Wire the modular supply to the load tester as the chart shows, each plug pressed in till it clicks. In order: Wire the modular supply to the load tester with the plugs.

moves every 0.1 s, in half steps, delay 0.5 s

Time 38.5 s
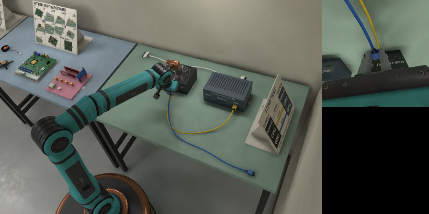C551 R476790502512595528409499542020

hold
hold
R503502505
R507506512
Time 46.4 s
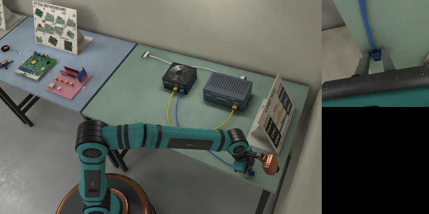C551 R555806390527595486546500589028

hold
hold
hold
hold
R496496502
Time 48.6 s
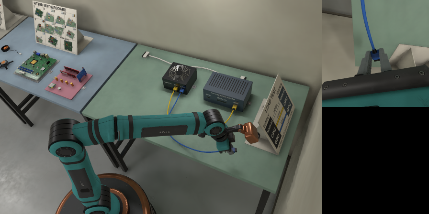C551 R534785413534594499499501600019

R471494655501438503500
R472498656500438504500
R470506653500436504500
R468520647499438504500
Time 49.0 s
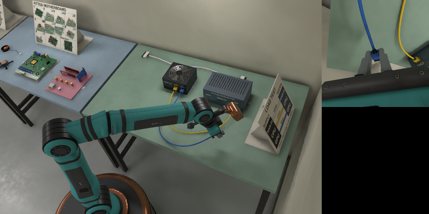C551 R525786436532594510467501594019

R466530637500440503500
R467542619500448503500
R476546600501458502500
R486546572501472502500
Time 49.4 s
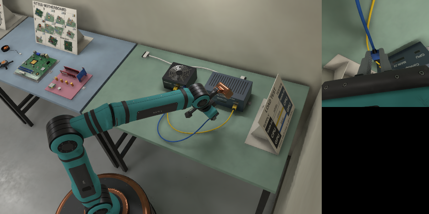C551 R521786461525595520437501577019

R495538551501484502500
R499524529
R501512513500496500500
hold
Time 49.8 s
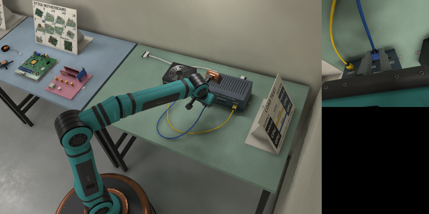C551 R516791481517595525416501555019

hold
hold
hold
hold
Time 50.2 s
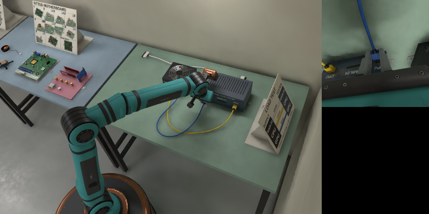C551 R516797488515595527412500548019

R499498498
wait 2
R503502505
R506504511
R509504516
R510500518
R507498517
R507498517
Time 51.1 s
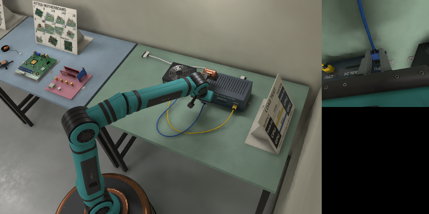C551 R516797488515595527412500548019

R508496518
R508496518
R509498520
R512498521
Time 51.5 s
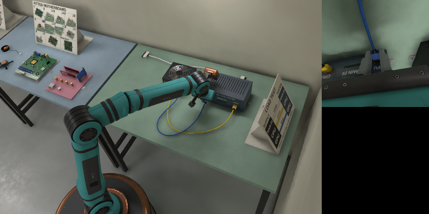C551 R518798490515595527412500548019

hold
hold
hold
R502498504
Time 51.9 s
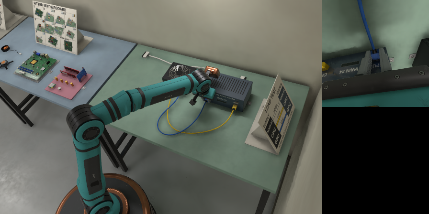C551 R519798492514596526412500548019

R499498498
R497498495
R496498493
hold
hold
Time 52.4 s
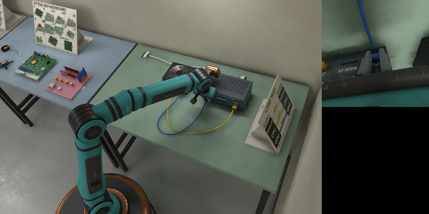C551 R519798493513596525412500548019

R495496496500500500510
R495496496500500500506
hold
hold
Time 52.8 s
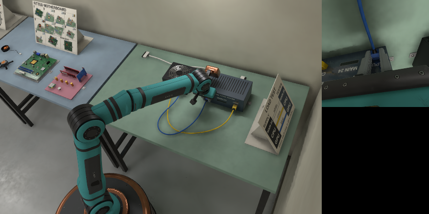C551 R519798493515595527412500548019

hold
hold
R495480496
R494462494
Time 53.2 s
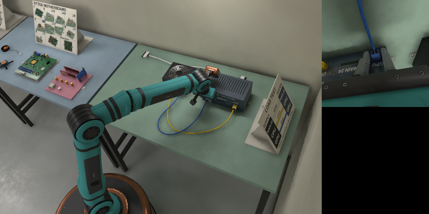C551 R519798493515595527412500548025

R489436492500506500500
R487420498498514501540
R492414511498530501540
R506418529498546501536
R536434548498560501500
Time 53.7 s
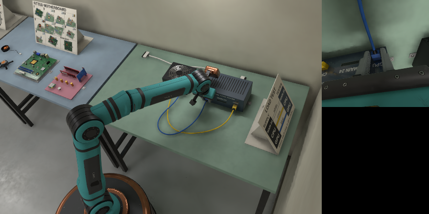C551 R519797492515595527412500548025

R565450564498568501500
R589468576499572501500
R604478582499572501500
R608486586500570500500
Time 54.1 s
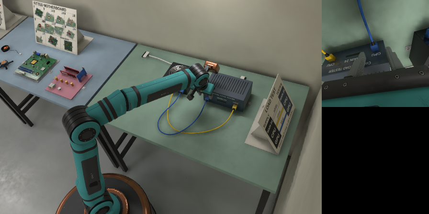C551 R517785493517595525417500556072

R611492590498568499500
R608498593498566499500
R606502596500568500500
R602512592500570500500
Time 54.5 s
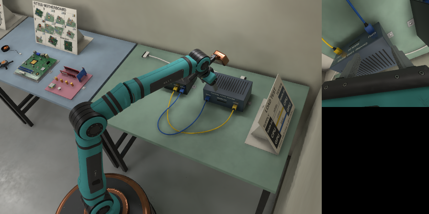C551 R528777503523596516444500583075

R598524582500572500500
R587546561500572500500
R574564539500572502500
R555576514500562502500
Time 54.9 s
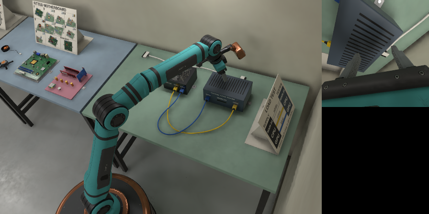C551 R546776518527596505479500598075

R539578498500550502500
R522568490500532500500
R513554490500520500500
R505532493
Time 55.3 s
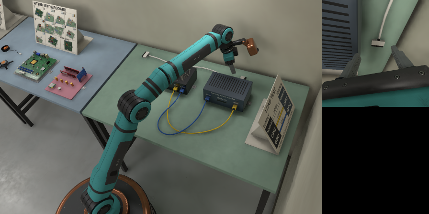C551 R561781531526596495519500598075

hold
hold
hold
hold
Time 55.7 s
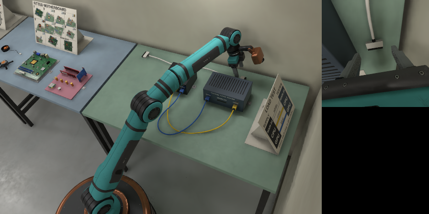C551 R567793531523597488545500589075

R500512496
R503524494
R505538493
R505542493
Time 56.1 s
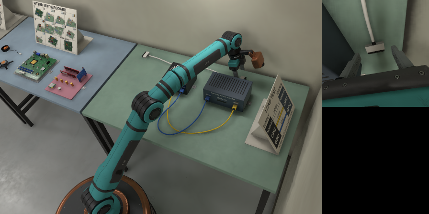C551 R568796531523597488548500588075

R503540494500502500500
R503532496
R501520497
hold
hold
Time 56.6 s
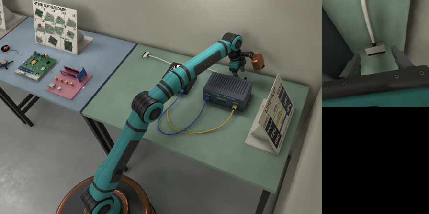C551 R569801530522597488548500588075

R499498498500500500487
hold
hold
hold
